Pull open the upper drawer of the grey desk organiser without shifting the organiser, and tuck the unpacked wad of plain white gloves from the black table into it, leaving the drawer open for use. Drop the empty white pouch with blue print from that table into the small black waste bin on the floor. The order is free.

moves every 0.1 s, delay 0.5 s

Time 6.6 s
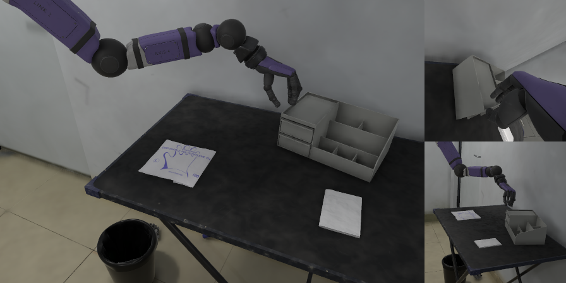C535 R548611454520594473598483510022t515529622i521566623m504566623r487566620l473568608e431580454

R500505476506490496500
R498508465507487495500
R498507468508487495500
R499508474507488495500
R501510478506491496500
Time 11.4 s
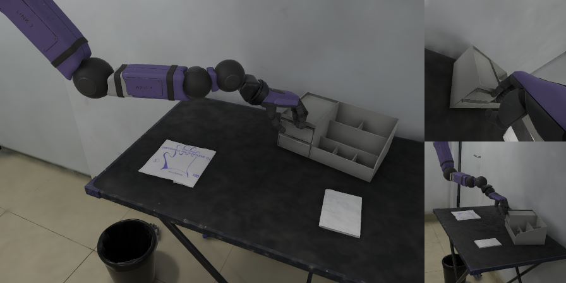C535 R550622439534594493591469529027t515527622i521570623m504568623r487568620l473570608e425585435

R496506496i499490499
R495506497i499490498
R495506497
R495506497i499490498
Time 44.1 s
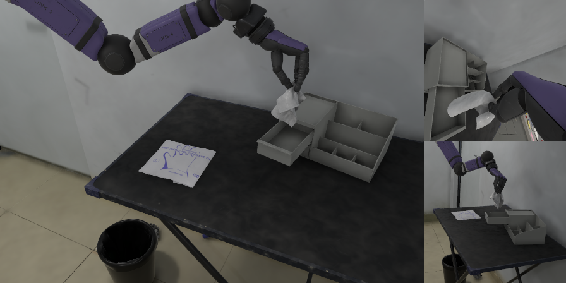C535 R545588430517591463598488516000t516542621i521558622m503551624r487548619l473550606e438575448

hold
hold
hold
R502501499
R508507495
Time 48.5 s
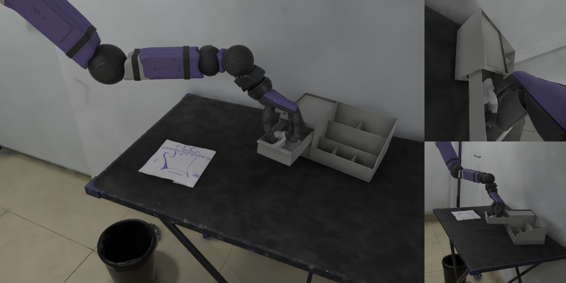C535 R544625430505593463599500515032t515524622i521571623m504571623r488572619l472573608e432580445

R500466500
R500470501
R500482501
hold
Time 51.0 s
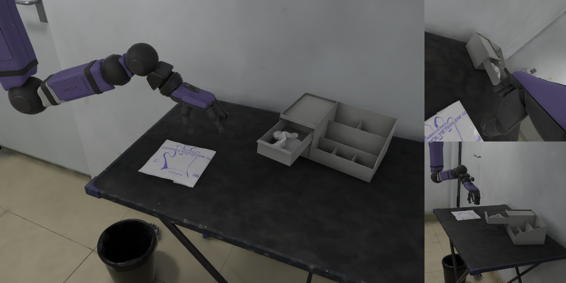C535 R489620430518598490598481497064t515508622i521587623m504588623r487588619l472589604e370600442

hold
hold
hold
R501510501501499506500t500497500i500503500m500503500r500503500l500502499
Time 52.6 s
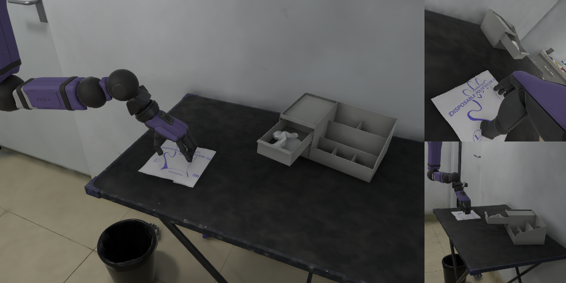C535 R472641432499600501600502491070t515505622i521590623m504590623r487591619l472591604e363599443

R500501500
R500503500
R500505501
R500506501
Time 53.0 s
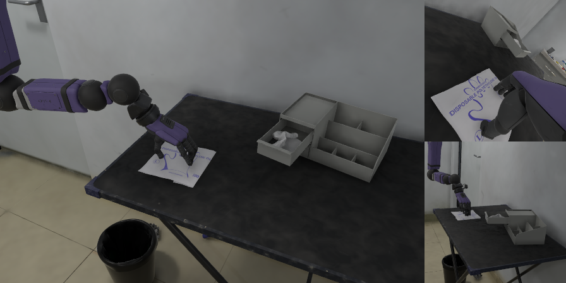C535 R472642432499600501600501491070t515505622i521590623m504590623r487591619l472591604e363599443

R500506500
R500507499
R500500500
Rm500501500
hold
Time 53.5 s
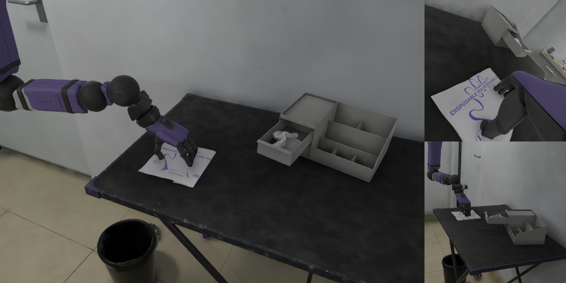C535 R472644432499600501600501491070t515505622i521590623m504590623r487591619l472591604e362599443

hold
hold
hold
hold
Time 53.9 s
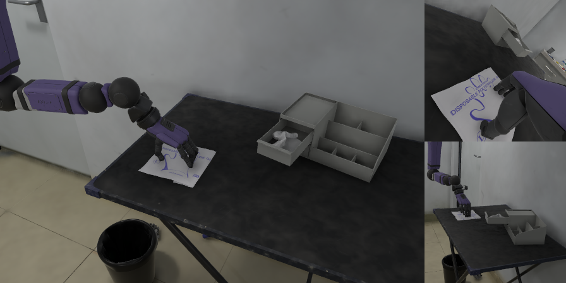C535 R472644432499600501600501491070t515505622i521590623m504590623r487591619l472591604e362599443

R500501500
R500502500
hold
R499502500
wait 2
Rt500505500i500495500m500495500r500495500l501496501
hold
Ri500494500m500495500r500495500l500497501
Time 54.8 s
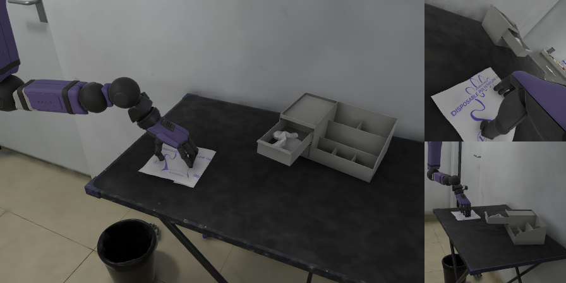C535 R472645432499600501600501491070t515505622i521590623m504590623r487591619l472591604e362599443

Rt500503500i500493500m500495500r500495500l500501500
Ri500493500m500495500r500495500l500501500
Rt500502500i500493500m500495500r500495500l500499501
Rt500503500i500494500m500495500r500495500l500497501
Rt500504500i500495500r500495500l500496501
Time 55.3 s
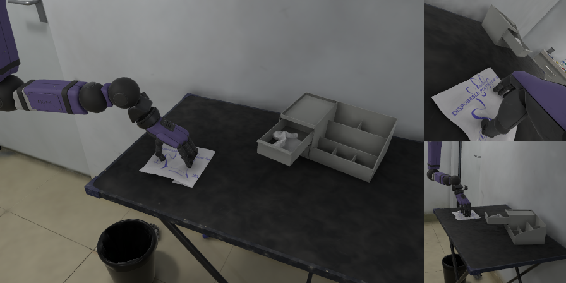C535 R473645432499600501600501491062t515509622i521585623m504586622r487586619l472587605e362599443

Rt500504500i500496500m500496500r500495500l500496501
Rt500504500i500496500m500496500r500495500l500497501
Rt500504500i500496500r500495500
Rt500504500m500496500r500495500l500498500
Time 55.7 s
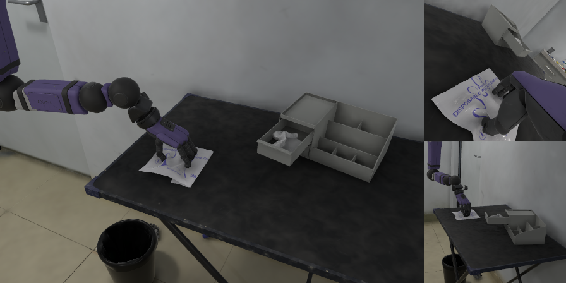C535 R473645432499600501600501491053t515511622i521577623m504581622r487580619l472587605e362599443

Rt500504500i500497500m500496501r500495500l500496501
Rt500504500i500497500r500495500l500497501
Rt500505500i500497500m500496500r500495500l500499500
Rt500505500i500497500m500495500r500495500l500496501
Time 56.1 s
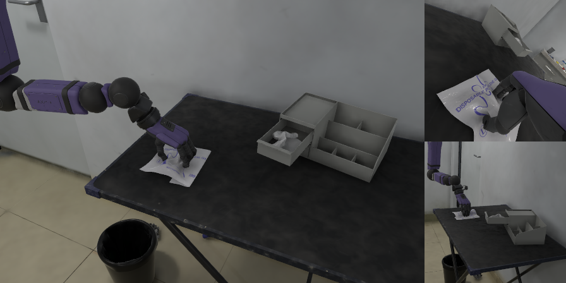C535 R473645432499600501600501491044t515515622i521571623m504577622r488574619l472583606e362599443

Rt500505500i500496500r500495500l500495501
R499502500t500505500m500496500r500495500
Rt500505500i500496500m500496501r500495500l500494500
Rt500505500i500496500m500496501r500495500
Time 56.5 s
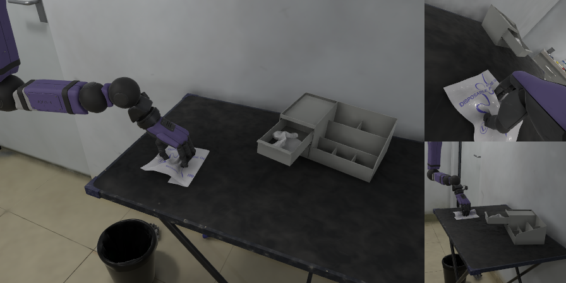C535 R473644432499600500600501491035t515520622i521568623m504573623r488568619l472580607e362599443

Rt500505500i500496499m500496500r500495500l500495500
Rt500505500i500496499m500495500r500495500l500493500
Rt500505500m500495500r500495500
Rt500505500i500500501r500495500l501494500
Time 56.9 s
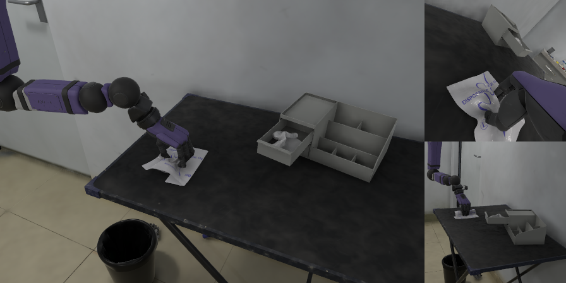C535 R473645432499600501600501491025t515525622i521564623m504567623r488561620l472574608e362599443

Rt500505500m500496500r500495500l501495500
Rt500505500m500496500r500494500
Rt500505500i500497499m500496500l500496500
Rt500505500i500496499m500496500l500496500
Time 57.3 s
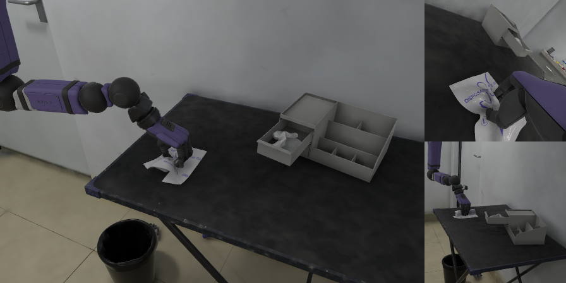C535 R472644432499600501600501491015t515530622i521559622m504561623r487555620l472566608e362599443

Rt500506500m500496500l500495500
Rt500506500i500502501m500496501l500495499
Rt500506500m500495500l500495499
Rt500506500i500501500m500495500l500496499
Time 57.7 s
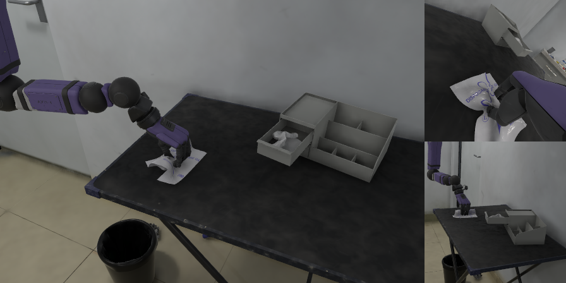C535 R472644432499600501600501491007t515535622i521559622m504556623r487549620l473561608e362599443

Rt500507499i500496499m500496499l500499500
Rt500504499i500497499m500496499l500501500
Rt500502498i500501500l500497500
Rm500497499
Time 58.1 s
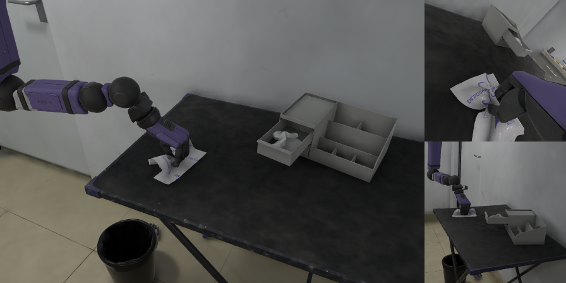C535 R473644432499600501600501491000t515540623i521559622m504552623r487548620l473554607e362599443

Rm500498499
Rt500506498i500505501m500498499r500503500l500502500
Rt501512496i500501500m500496498
Rt501517493i499497499m501495497
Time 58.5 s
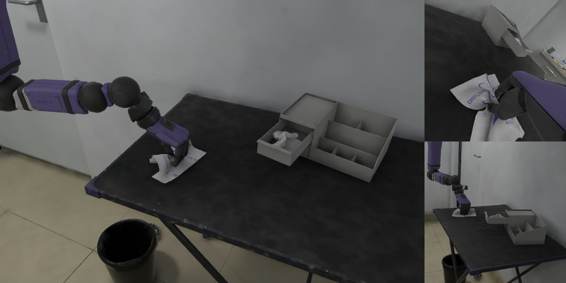C535 R473644432499600501600501491000t515540623i521558622m504550624r487548620l472553607e363599443

Rt501518492i499494498m501494497
Rt500515493
hold
Ri500494499
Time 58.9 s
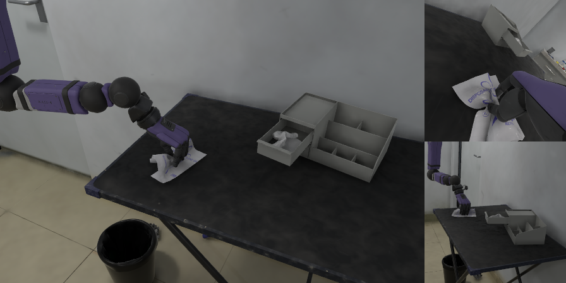C535 R473644432499600500600501491000t516542622i521562622m504549623r487550620l472552607e362599443

hold
hold
R499497500
R498490500
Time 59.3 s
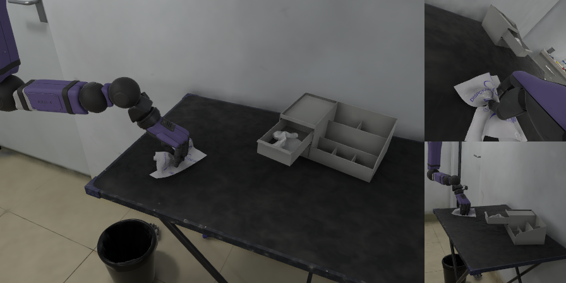C535 R473644432499600500600501491000t518547621i520562622m504549623r487551620l472553607e362599443

R497482501500500498500
R494477501499499495500
R488473502499500491500
R484470502498500488500
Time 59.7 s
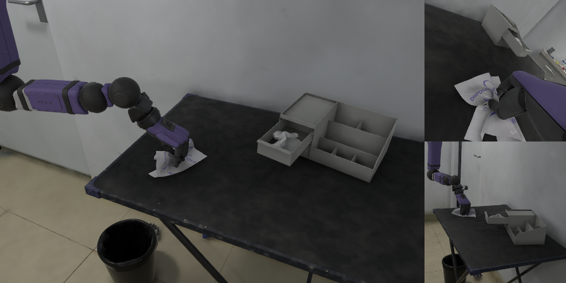C535 R473645432499600500600501491000t519547620i520562623m504548623r487551620l472553607e362599443

R482468502498500486500
R483469502498500487500
R490479501499500491500
hold
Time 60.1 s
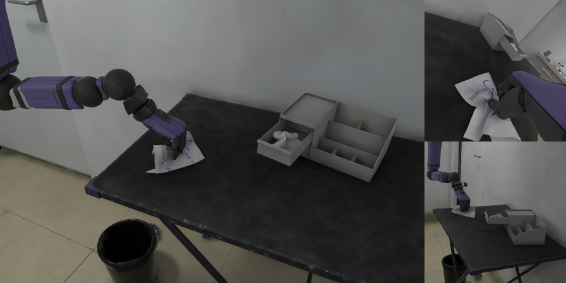C535 R470636432505600500600495492000t519548620i520562623m504548623r487551620l472553607e358598445

R501499499
hold
hold
hold
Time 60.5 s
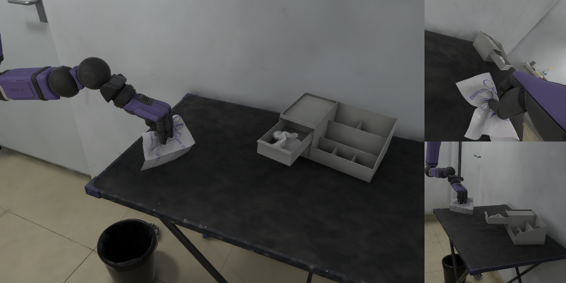C535 R464624433522598497597478492000t519548620i520562623m504548623r487551620l472553607e346595448

hold
B500495500
B500482500
B500466500
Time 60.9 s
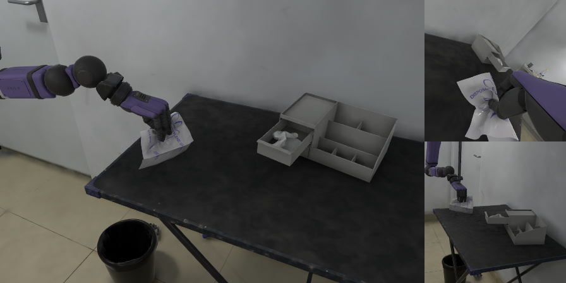C535 R465624432522597498597478492000t519548620i520562623m504548623r487551620l472553607e345595449

B500452501
B500445501
B500446501
B500456500
B500472500
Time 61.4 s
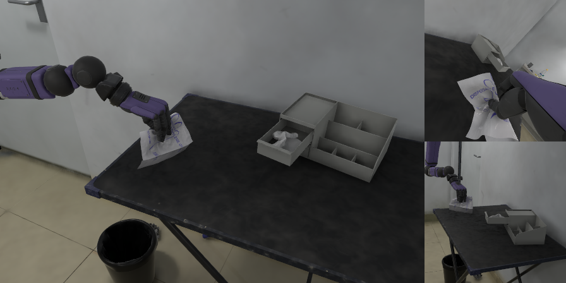C535 R463624429522597498597478492000t519548620i520562623m504548623r487551620l472553607e343595443

hold
hold
R501500502
hold
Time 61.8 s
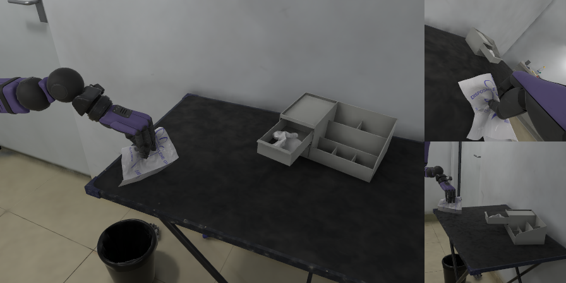C535 R454624409522597497597478492000t519548620i520562623m504548623r487551620l472553607e335595424

hold
hold
hold
R493500509500496499500
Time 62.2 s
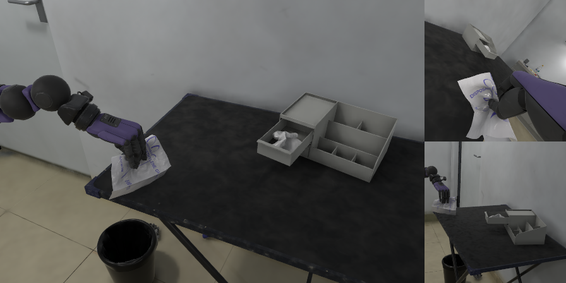C535 R453624406522597498597478492000t519548620i520562623m504548623r487551620l472553607e333595422

R485500520501491497500
R475500533502486496500
R471500541502482495500
R469500546502480495500
R468501547503480494500
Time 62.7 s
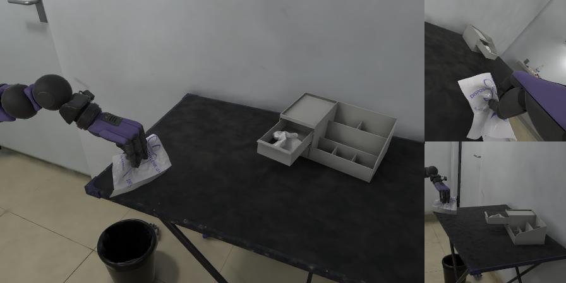C535 R453624406522597498597478492000t519548620i520562623m504548623r487551620l472553607e333594422

R468501547503480494500
R469501546503480495500
R470502545503480495500
R472505542503481495500
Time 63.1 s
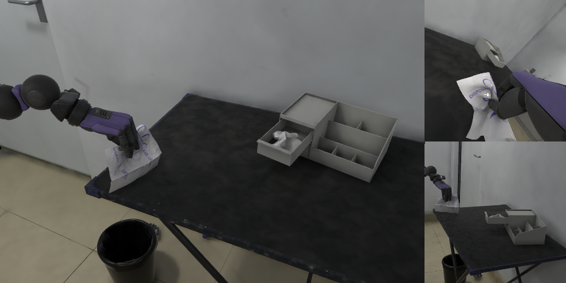C535 R443624419528596504595472512000t519548620i520562623m504548623r487551620l472553607e324589432

R474510539502482496500
R476515535501484497500
R479520530501486498500
R481524527501488498500
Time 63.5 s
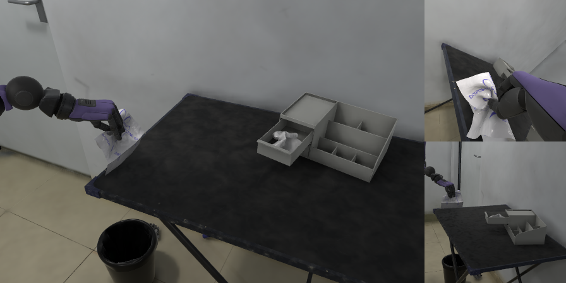C535 R430624437532593515587464535000t519548620i520562623m504548623r487551620l472553607e321584445

R486527521500490499500
R489528516499492499500
R491530512499494500500
R493535510499496500500
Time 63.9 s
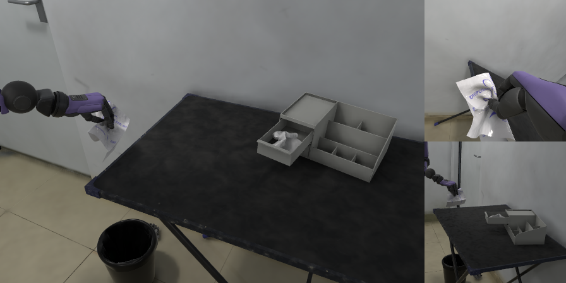C535 R421627451533591524576459551000t519548620i520563623m504548623r487551620l472553607e319581449

R494541508498497501500
R496549505497498502500
R498554503497499503500
R500557502497499503500
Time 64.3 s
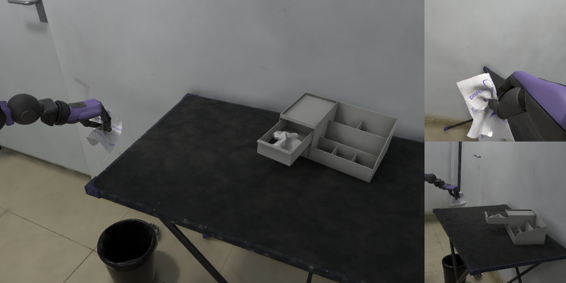C535 R414637460531591529567458562000t519548620i520563623m504548623r487551620l472553607e309581430

R501558501497500503500
R501559500497500503500
R501560499497500503500
R500560500497500503500
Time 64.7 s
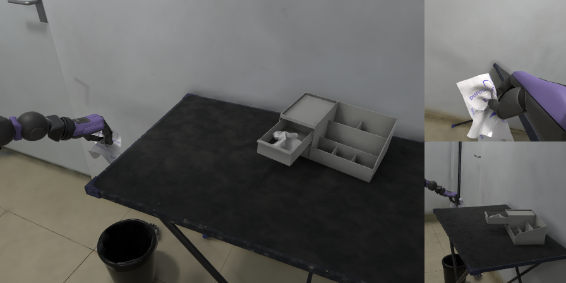C535 R412656464527592528564461566000t519548620i520563623m504548623r487551620l472553607e316586400

R500559500496500503500
R500557500496500503500
R500555500497500503500
R500549500497500503500
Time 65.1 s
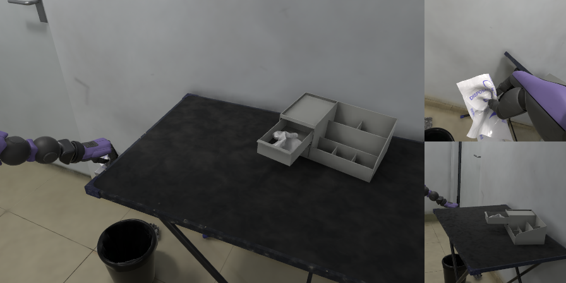C535 R412680464523594524565466568000t519548620i520563623m504548623r487551620l472553607e328592400

R500540500497500503500
R499524500
hold
hold
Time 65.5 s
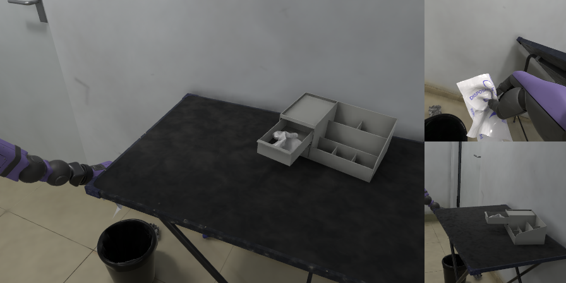C535 R412703464520596520566472569000t519548620i520563623m504548623r487551620l472553607e346598405

hold
hold
R500501500
R499505500e500504500
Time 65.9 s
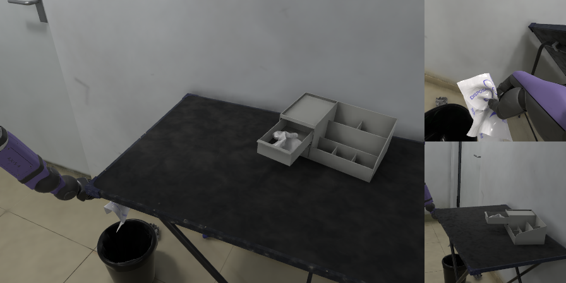C535 R412716465517597518567475570000t519548620i520563623m504548623r487551620l472553607e358600411

R500511500e499511500
R500518500e499519499
R500525499e504522502
R500529500e510524505
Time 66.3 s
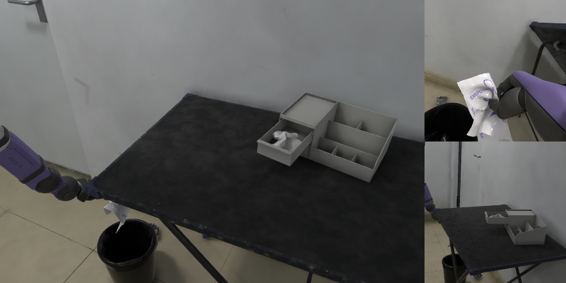C535 R412717464517597517567476570000t519548620i520563623m504548623r487551620l472553607e358600411

R500528500e509524505
R501524501e503523502
R499522499e498523499
R499523500e500523500
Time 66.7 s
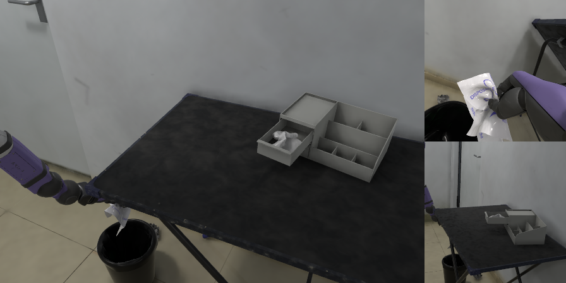C535 R412723464517597517567476570000t519548620i520563623m504548623r487551620l472553607e359606412

R500522500e499523499
R501522500e498523499
R500522500e499523499
R499522500e499522499
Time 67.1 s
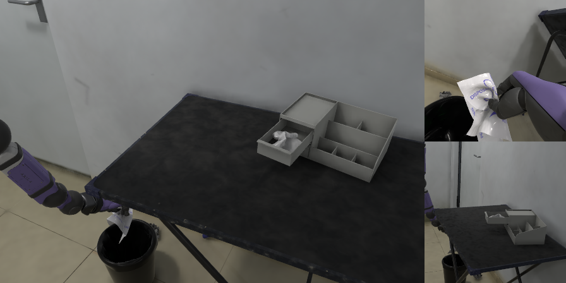C535 R412732464517597517567476570000t519548620i520563623m504548623r487551620l472553607e361613413

R500519500e495522497
R500513500e488519493
Re491511495
R500501500
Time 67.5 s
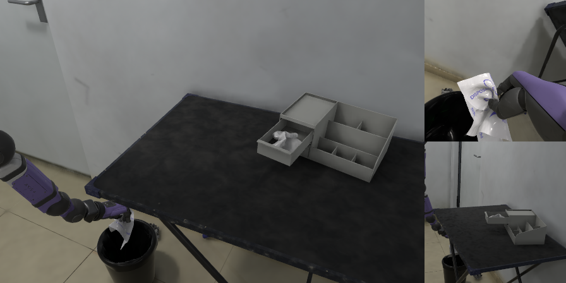C535 R412743464517597517567476570000t519548620i520563623m504548623r487551620l472553607e361624413

hold
hold
hold
hold
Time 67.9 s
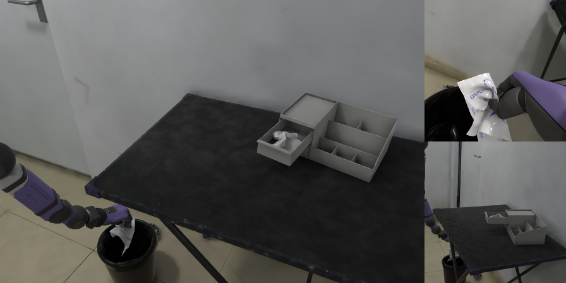C535 R411748464517597517567476570000t519548620i520563623m504548623r487551620l472553607e357632411

hold
R500501501
R501503504
R502505509
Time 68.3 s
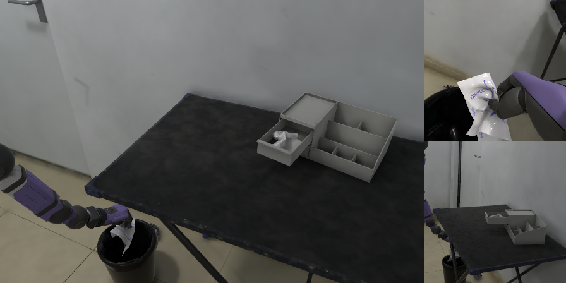C535 R412748464517597517567476570000t519548620i520563623m504548623r487551620l472553607e358631411

R504506512
R503506512
R501504507
hold
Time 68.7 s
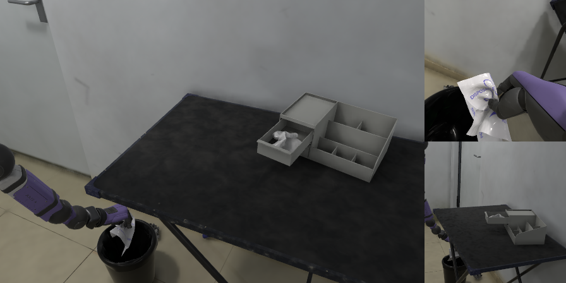C535 R412749465517597517567476570000t519548620i520563623m504548623r487551620l472553607e359631412

hold
hold
hold
hold
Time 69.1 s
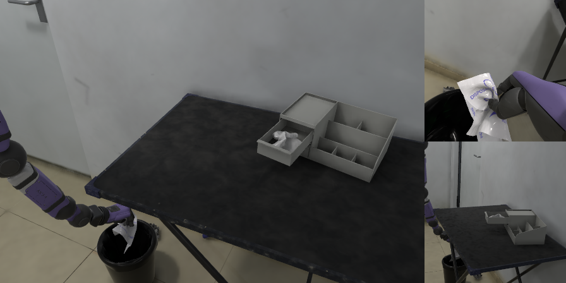C535 R413751469517597517567476570000t519548620i520563623m504548623r487551620l472553607e365631416

hold
Rt498505497i500497499m500501500r500505501l499504501
Rt496485502i500510501m499520503r499520502l497518501
Rt496463504i501523501m499539503r499530501l498531499
Rt497459503i500526500m500536501r501530499l501531497
Rt499470500i500518499m501519498
Rt499485498m501509497r501510498l502510497
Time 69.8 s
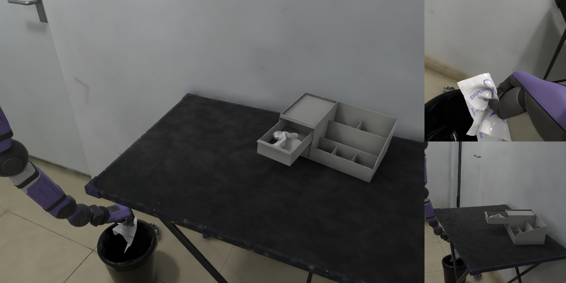C535 R413751469517597517567476570000t519548620i520563623m504548623r487551620l472553607e365631416

Rt500495499r500506499
Rm500504499
hold
hold
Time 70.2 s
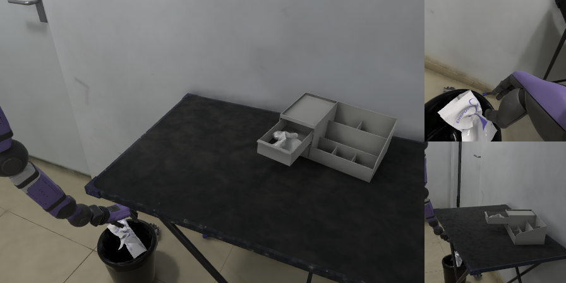C535 R413751469517597517567476570056t515514624i521586623m503584625r487583621l471584606e365631416

hold
hold
hold
hold
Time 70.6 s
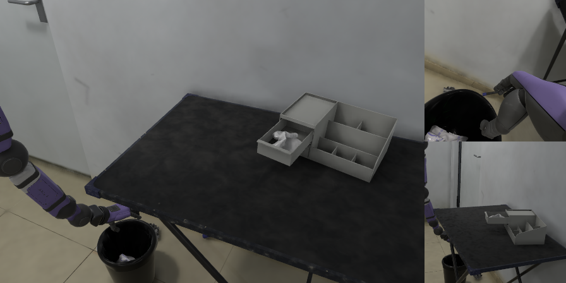C535 R413751469517597517567476570069t515505622i521590623m504590623r488590619l472590604e365631416

R499496498
R496488496
R491478491
R488470488
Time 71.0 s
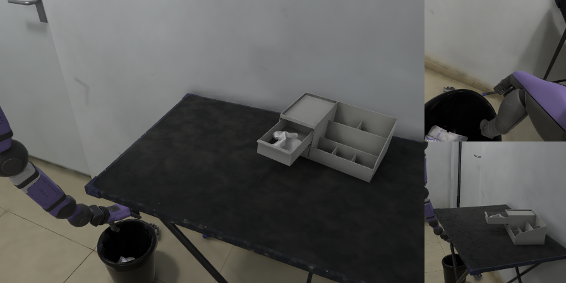C535 R413751469517597517567476570069t515505622i521590623m504590623r488591619l472591604e365631416

R488467487
R490467489
R492472491
R494478493
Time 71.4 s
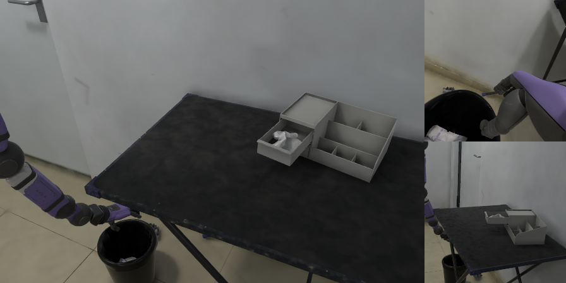C535 R412748468517597517567476570070t515505622i521590623m504590623r488591619l472591604e357631409

R496487496
hold
hold
hold
